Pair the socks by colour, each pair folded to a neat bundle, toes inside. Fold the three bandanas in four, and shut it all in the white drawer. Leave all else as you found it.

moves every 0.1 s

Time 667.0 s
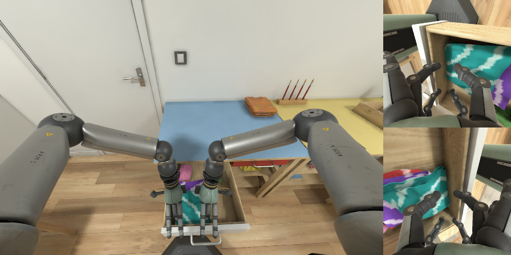C544 R508666287486589457506457410025t500478645i523602629m500520647r477599632e581563314 L479666287516589457501543590024t500522645i523400631m500480647r477398629e404563311

R506474507509500499500 L495475507509500501500
R508474508510500499500 L493474508510499502500
R509476509510500499500 L491475508509499502500
R511478509508501498500 L490478508508500502500
R514478509507501498500 L488479509508500502500e492479495
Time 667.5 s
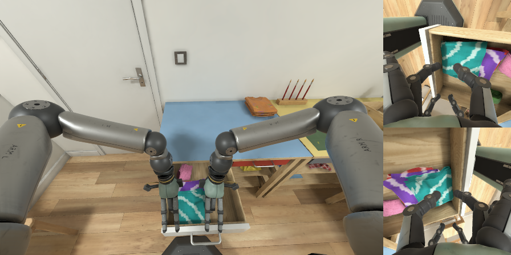C544 R512653292488595473504473404025t500478645i523602629m500520647r477599632e588551312 L475653293513595473499528596024t500522645i523400631m500480647r477398629e399552309

R517480510507500498500 L485480508507500502500e489479493
R519480510507500498500 L482480508507500502500e486480491
R522482509507500498500 L480482508507500502500e486483490
R524484508507500499500 L480485508507500502500
R521488507506500499500 L482488506506500502500
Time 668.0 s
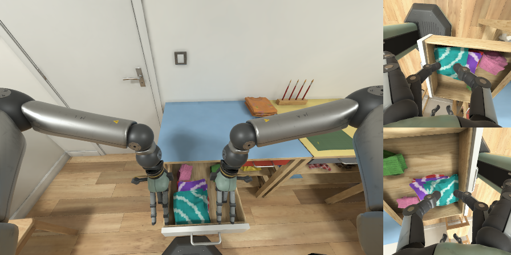C544 R524643298490598486503486401025t500478645i523602629m500520647r477599632e598542306 L465643298510598486498514599024t500522645i523400631m500480647r477398629e391542304

R515492505504500499500 L487492504504500501500
R508496503502500499500 L492496502502500501500
R502498500
hold
L501499499
